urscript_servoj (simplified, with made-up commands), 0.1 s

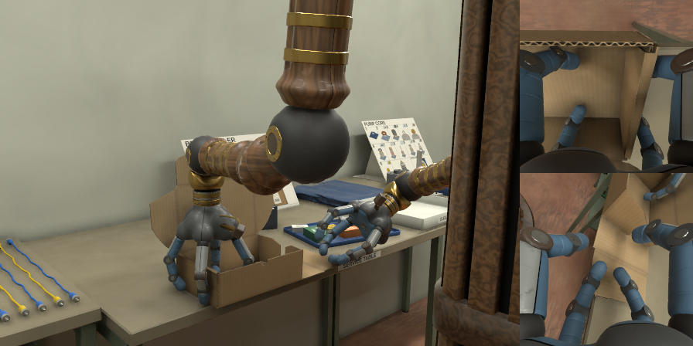R joints 3 -8 23 77 60 -90 -22, 440 -198 37, 21 83 -52, 96 -27 -3, 57, tips 0 -47 179, 60 0 179, 0 30 179, -12 0 179. L joints -87 -1 71 87 2 -86 -30, 513 120 20, 0 -1 -100, -69 72 -1, 104, tips 0 62 179, 62 0 179, 0 -62 179, -62 0 179. Torso joints 640. Base. Camera -329 709 442, 74 -65 -17, -66 -75 0
right: servoj([0.0537, -0.1448, 0.4094, 1.3424, 1.0411, -1.5671, -0.3878])
right: rq_move(181)
right: set_thumb([0.000, -0.047, 0.179])
right: set_index([0.060, 0.000, 0.179])
right: set_middle([0.000, 0.030, 0.179])
right: set_ring([-0.012, 0.000, 0.179])
left: servoj([-1.5119, -0.0167, 1.2318, 1.5128, 0.0303, -1.5020, -0.5245])
left: rq_move(119)
left: set_thumb([0.000, 0.062, 0.179])
left: set_index([0.062, 0.000, 0.179])
left: set_middle([0.000, -0.062, 0.179])
left: set_ring([-0.062, 0.000, 0.179])
set_torso([0.640])
set_base([0.000, 0.000, 0.0000])

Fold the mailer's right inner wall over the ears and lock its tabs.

right: servoj([0.0954, -0.2436, 0.4157, 1.4230, 1.0703, -1.4880, -0.3289])
right: set_ring([-0.013, 0.000, 0.179])
left: servoj([-1.5133, 0.0086, 1.2344, 1.4708, -0.0455, -1.4844, -0.5180])
left: rq_move(117)
left: set_thumb([0.000, 0.058, 0.179])
left: set_index([0.051, 0.005, 0.179])
left: set_middle([0.000, -0.068, 0.181])
left: set_ring([-0.059, -0.002, 0.179])
set_torso([0.638])
